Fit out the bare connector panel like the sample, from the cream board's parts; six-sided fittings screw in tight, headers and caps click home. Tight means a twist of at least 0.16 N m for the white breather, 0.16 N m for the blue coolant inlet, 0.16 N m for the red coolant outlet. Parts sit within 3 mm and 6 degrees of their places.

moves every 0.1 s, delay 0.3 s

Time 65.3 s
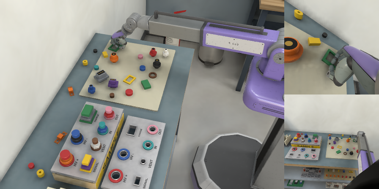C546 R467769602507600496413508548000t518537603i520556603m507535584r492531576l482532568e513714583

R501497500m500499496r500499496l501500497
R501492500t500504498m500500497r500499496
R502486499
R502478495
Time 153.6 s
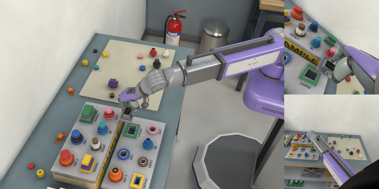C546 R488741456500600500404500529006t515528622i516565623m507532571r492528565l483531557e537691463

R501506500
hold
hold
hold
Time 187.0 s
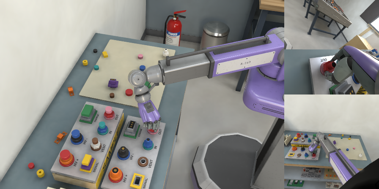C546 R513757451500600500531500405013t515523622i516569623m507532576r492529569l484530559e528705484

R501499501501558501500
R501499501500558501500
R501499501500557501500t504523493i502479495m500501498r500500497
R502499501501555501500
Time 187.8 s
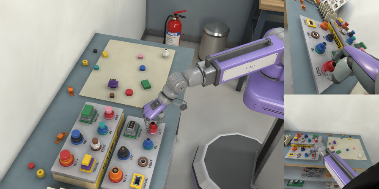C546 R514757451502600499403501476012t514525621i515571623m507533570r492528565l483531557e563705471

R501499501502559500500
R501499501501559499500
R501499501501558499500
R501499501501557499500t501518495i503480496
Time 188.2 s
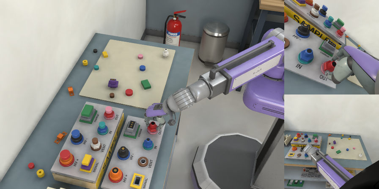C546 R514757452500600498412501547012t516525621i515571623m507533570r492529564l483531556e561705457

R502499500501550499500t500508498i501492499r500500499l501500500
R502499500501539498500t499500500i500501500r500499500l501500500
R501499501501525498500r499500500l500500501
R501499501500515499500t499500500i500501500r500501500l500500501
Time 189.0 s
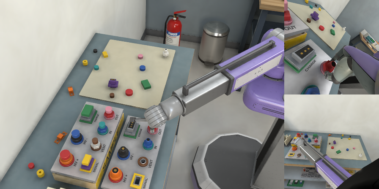C546 R514757451500600500516500599015t515523622i515573623m507533570r492529565l483531557e534705438

R501499501t499494500i500504500m500501511l500499507
Rt499498501m500502511r499500503l500501508
R501499501500499500500m499503509r500501503l500501505
R501499501500497500500r500501503
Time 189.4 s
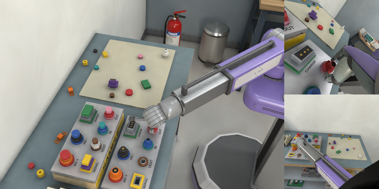C546 R514757451500600500518500598024t516517621i515579623m507532573r492529568l483531559e534705438

R501499501500485500500r500501503l500501502
R500499501500470500500m500501502r500501503l500501502
R500499501500456500500l500501502
R501499500500448501500r500500502l500501504
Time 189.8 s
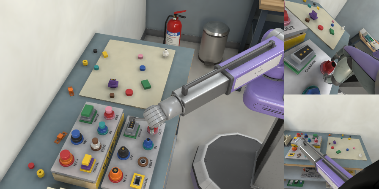C546 R514757452500600500517500599028t515515622i515580623m506535585r492531574l482531566e534705438

R501499500499443501500
R501499501499441501500l500500502
R500499501499442501500
R501499500499442501500
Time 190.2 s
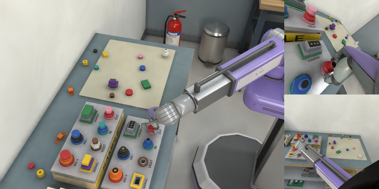C546 R514757452501600500462501592028t515515622i515580623m506536586r492531577l482532569e548705442

R501499500499442501500
R500499501499442501500
R500498501499443502500
R500498501498444501500
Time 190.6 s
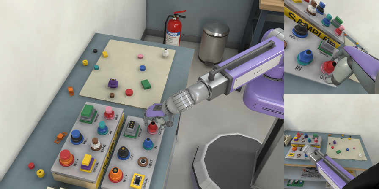C546 R514757451502600500406502534028t515515622i515580623m506536586r492531578l482532570e562705459

R500498501498444501500
R499498500498443501500
R499498500498441500500
R500498500498441500500
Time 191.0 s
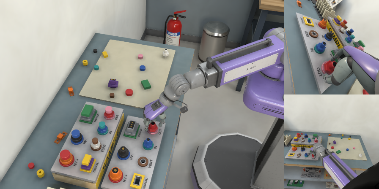C546 R514757451501600501411502454028t515515622i515580623m506536586r492531578l482532570e560705477

R500498500499441500500
R501499500499442499500
R501499500499442499500
R501499501499441499500i500498500
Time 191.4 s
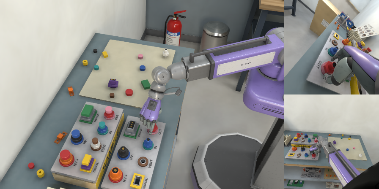C546 R514757451500600501473500404028t515515622i515580623m506536587r492531578l482532570e542705485

R501498501500449499500t500503500i500495500
R500498500500460499500t500507500i500494500
R501498500500473499500t500509500i500495500
R501499500500484499500i500495500
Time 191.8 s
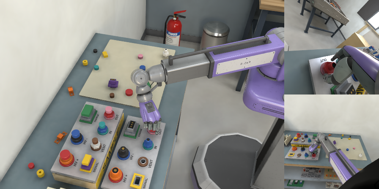C546 R514757451499600499553500415028t515515622i515580623m506536587r492531578l482532570e521705480

R501499501501493499500t500497499i500499500
Rt500503498i501494499m500500499r500500498l501500499
Rt500511497i501486498m500498496r500499496l501499497
Rt502523494i503476495r500499496l502499496
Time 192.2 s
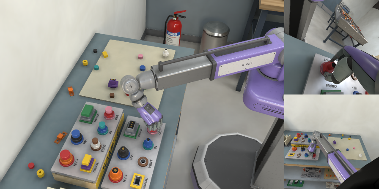C546 R514757451500600499584500445019t516520623i515573623m506536587r492531578l482532570e513705471

Rm500498496r500499496l502499496
R501499500500512500500t502522494i503478495m501498496r500499496l502500496
R500499500500529500500t501523493m501499496r500499496l501499496
R500499501500545500500m500499496r500499496l501499496
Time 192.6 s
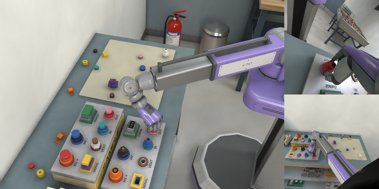C546 R514757451500600500585500447015t516521622i516568623m506534583r492531575l482531567e512706471

R500499501500553501500t502523493m500499496r500499496l501499496
R501499501500556501500i502478494m500499496r500499496
R501499501499557501500m500499496r500499496
R501499501500558501500t504523493m500499496r500499496l500501499
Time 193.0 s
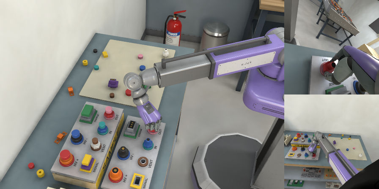C546 R514757451501600500552500414014t514522622i516568623m507533578r492529571l484530561e522705481

R501499502500558501500
R501499502500558501500t504522493m500500497r500500497l500501499
R502499502500558501500
R502499501501557501500
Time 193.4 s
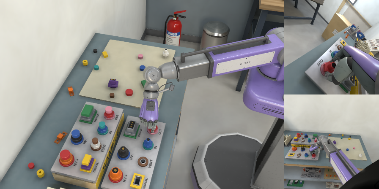C546 R513757451501600500472500404013t514522622i515568623m507531573r492528567l484530558e544705485

R502499501501556501500t504520494m500501498r499501498
R502499501501556500500
R502499501501557500500
R502499501501558500500
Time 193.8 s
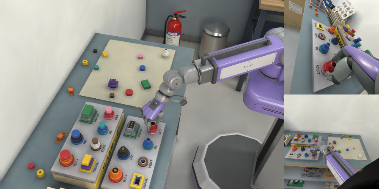C546 R513757451501600499416501446012t514523621i515570623m507532571r492528566l483531557e558705479

R503499501502558500500
R503499500502559499500
R502499500502559499500t501519494r500500498
R502499500501558499500
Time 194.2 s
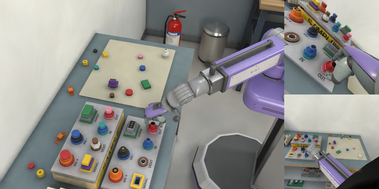C546 R513757452500600498406501533013t516524621i515570623m507533570r492529565l483531557e561705458

R502499500501557499500t500518495
R502499500501552498500t500509498i501489498r500500499
R502499499501542498500t501500500i500501500r500500501
R502499499501528498500t501500500
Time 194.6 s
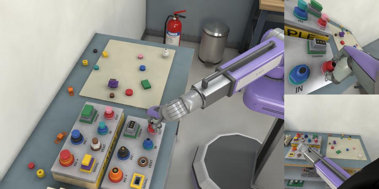C546 R513757452499600498452501588013t516524621i515570623m507533570r492529565l483531557e551705445

R502499500500517498500t500499500
R501498501500508499500i500499500r500500499
Rt500498500i500501500
Rt500495500i500505500m500500502r500500501l500500501
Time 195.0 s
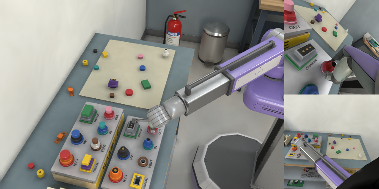C546 R514758451499600500511500599015t517523622i515573623m507533570r492529566l483531557e536705438

Rt499493500i500508500m500501508r499501505l499500505
Rt499495500i500506500m500501506r499501506l500499507
Rm499502510l500501508
Rm499502506r500501503l500501504
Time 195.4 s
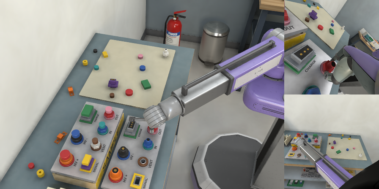C546 R514757451500600500518500598018t517520622i515575623m507533570r492529566l483531557e534705438

R501500501500499500500t499500500i500499500m500503505r500501503l500501503
R501500501500489500500m500501503r500501503l500501502
R501499501500473500500m500501503r500501503l500501502
R501499501499458500500r500501503l500501502
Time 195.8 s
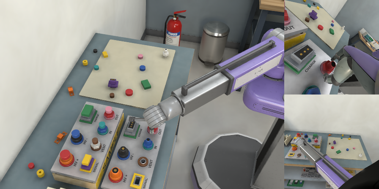C546 R514757451500600500518500598027t516515622i515581623m506535581r492530573l482531565e534705438

R501499500499449501500m500501503l500501504
R500499500500444501500
R500499501500442501500
R500499501499443501500m500500501
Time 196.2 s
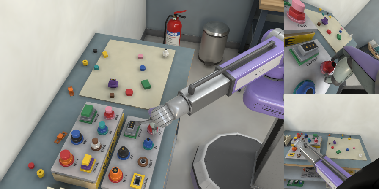C546 R514757452501600499483501599027t515515622i515580623m506536584r492531577l482532567e543705440

R501499501499443501500
R501499500499442501500
R501499500499442501500
R500498501498443501500
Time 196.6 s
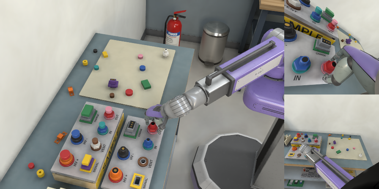C546 R514758451502600500418501557028t515515622i515580623m507536586r492532578l482532570e559705453

R500498501498444501500
R499498501498444501500
R499498500498444501500
R500498500498443501500
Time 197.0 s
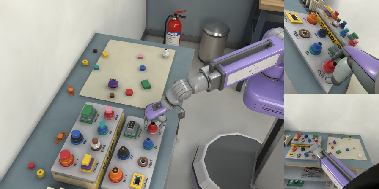C546 R514758451502600501402502478028t515515622i515580623m507536587r492532578l482532570e562705472

R500498500498442500500
R500498500498442499500
R500498500499442499500
R501498501499441500500
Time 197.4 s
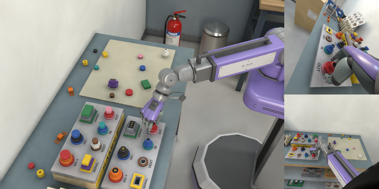C546 R514758451500600501448501415028t515515622i515580623m507536587r492532578l482532570e549705484

R501499500499442499500
R501499500500448499500t500502500
R501498500500457499500t500506500i500496500
R501498501500470499500t500509500i500493500
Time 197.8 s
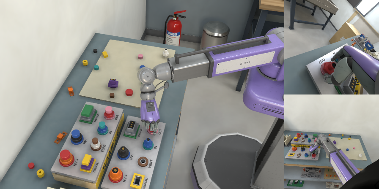C546 R514758451499600500528500404028t515515622i515580623m507536587r492532578l482532570e527705483

R501499501500482499500i500492500
R501499500500491499500t500499500i500503500
Rt500505498i501498500m500499497r500499497l501500498
R501499500t501514496i502489499m500498496r500499496l501499496
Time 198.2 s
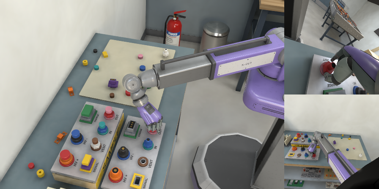C546 R514757451500600499578500438022t515519622i515576623m507536587r492532578l482532570e514706473

Rt501519494i502482497m500498496r500499496l501499496
Rt501518495m500498496r500499496l501499496
R502498500500509500500t502526493i502479495m500498496r500499496l501500496
R502498500501526500500i502480495m500499496r500499496l501500496
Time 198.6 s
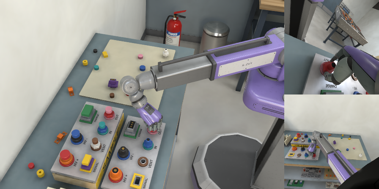C546 R514758451500600499583499444017t516521621i516571623m507535584r492531576l482532568e513706472

R501498500500542500500m500499496r500499496l501500496
R501499500500552500500m500499496r500499496l501500496
R501499500500556500500m500499496r500499496l500500496
R501499500499558500500m500499496r500499496
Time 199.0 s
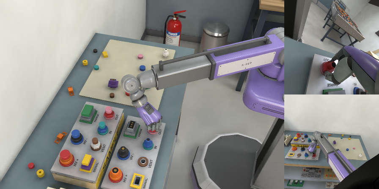C546 R514758451500600500568500427014t515523622i516569623m507533579r492530571l483531562e518706478

R502499500499558501500t504525492m500499496r500500496
R502499501500559501500
R502499501500559501500m500500497r500500497
R501499501500559501500
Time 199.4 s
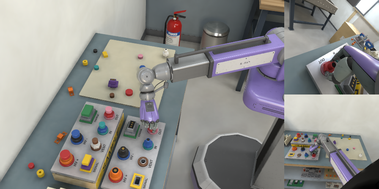C546 R513758451501600500506500400013t514523622i516569623m507532574r492528567l483531558e532706485

R502498500500557501500
R502498500500556501500
R502499500500556501500t506522493i503477495m500501499r500501498
R501499500500557501500
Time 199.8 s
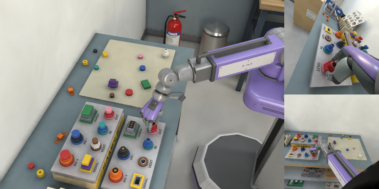C546 R513758451502600501430501429012t513524621i515571623m507532571r492528565l483531557e553705482

R501498500501557501500
R501498500501558501500
R501499500501558501500
R501499500501559500500
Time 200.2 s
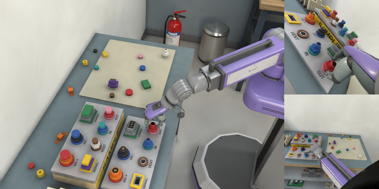C546 R514758452502600499400502500012t514526621i515572623m507532570r492529564l483531557e563705467

R501498500501559499500
R501499500500558499500
R501499500500553499500t501512497i502487498r500500499
R501498501501544499500t500501500i500499500r500500499
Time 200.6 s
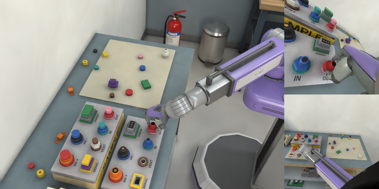C546 R514758452500600499432501573012t516526622i515572623m507533570r492529564l483531557e556706449

R501498501501532499500t499500500i500501500r499500500
R502499501500519499500t499500500r499500500
R501499501500509500500t500500499i499501500r500500499
Rt501500500i500501500r500500499
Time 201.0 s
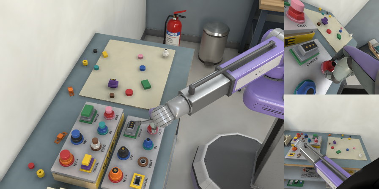C546 R514758451500600499500501600013t517524622i516572623m507533570r492529564l483531557e539706438

Rt501496500i500504500
Rt500491500i500506500m500500506r500501505l500499505
Rm500501505r499501506l500499507
Rt499496500i500502500m500503512l500500506
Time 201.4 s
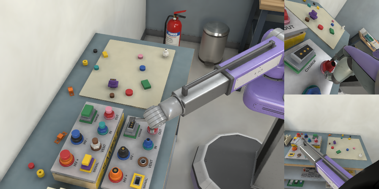C546 R514758451500600500518500598016t516523622i515575623m507533570r492529564l483531557e534706437

Rm500502509r500500506l500501504
R501499501500499500500m499502506r500500505
R501499501500491500500m499501503r500500504l500502505
R501499501500476500500m500501503r499502504l500501506
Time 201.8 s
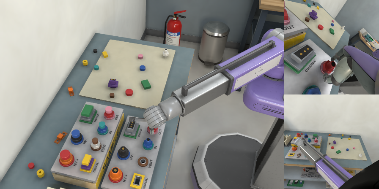C546 R514758451500600500518500598027t516515622i515580623m507534576r492530571l482530562e534706438

R500499501499461500500m500501503l500501505
R501499501499450500500
R501499500500445501500m500501502
R501499500500442501500
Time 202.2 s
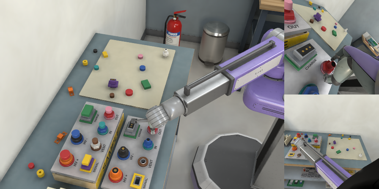C546 R514758452500600500503500600028t515515622i515580623m506535584r491530576l482532568e538706438

R500499500500441501500m500500501l500500501
R500499501499442501500
R501499501499441501500
R501499501498442501500
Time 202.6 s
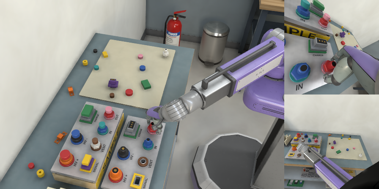C546 R514758451501600500433501574028t515515622i515580623m506537586r491532579l482532570e555705448

R500498500498443501500
R499498501498444502500
R499498501498444501500
R500498501498443501500
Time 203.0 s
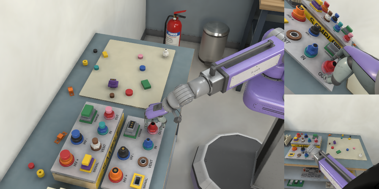C546 R514758451502600501400502501028t515515622i515580623m506536587r491532579l482532570e563705467

R500498500498442501500
R500498500498442500500
R500498500499442500500
R500498500499441500500
